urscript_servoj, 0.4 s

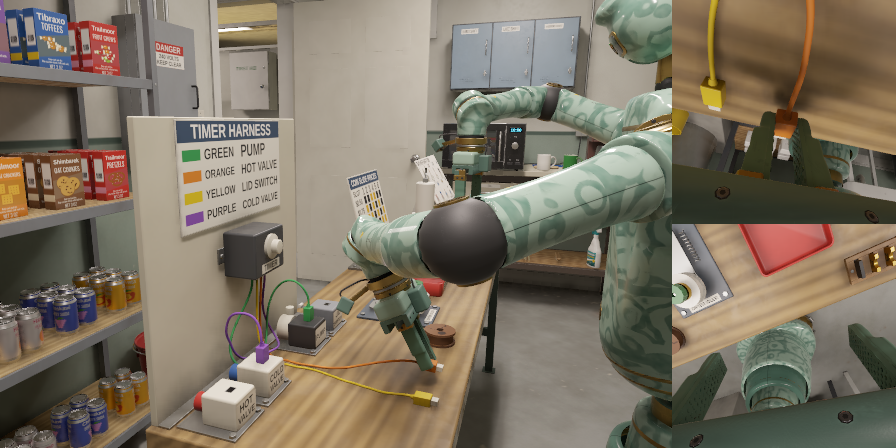R joints 124 36 -105 111 -103 100 -139, 454 -142 1008, 0 0 -100, 0 -100 0, 110. L joints 79 55 -87 102 136 -115 95, 388 274 819, -46 -7 -88, 17 -98 -1, 17. Torso joints 265. Camera 127 991 1192, 51 -84 -20, -86 -52 0
servoj([2.1729, 0.6359, -1.8335, 1.9433, -1.7982, 1.7404, -2.4333]) # right
rq_move(0) # right
servoj([1.3833, 0.9562, -1.5230, 1.7792, 2.3745, -2.0108, 1.6631]) # left
rq_move(216) # left
set_torso([0.265])

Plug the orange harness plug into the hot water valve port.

servoj([1.4402, 1.1911, -1.3927, 1.9980, 2.1035, -1.9164, 1.5892]) # left
rq_move(255) # left
